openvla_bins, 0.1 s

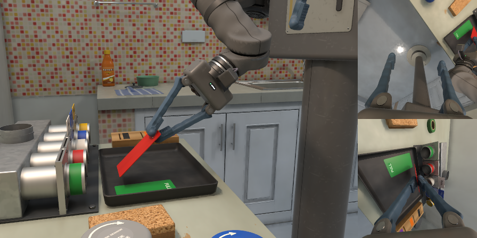R -45 27 632, -74 68 -6, -62 -71 -33, 0. L 241 -143 474, 0 98 22, -79 -13 59, 124. Camera 1063, 0 -98 -22

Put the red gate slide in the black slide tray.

128 135 130 128 128 128 0 128 128 128 128 128 128 255
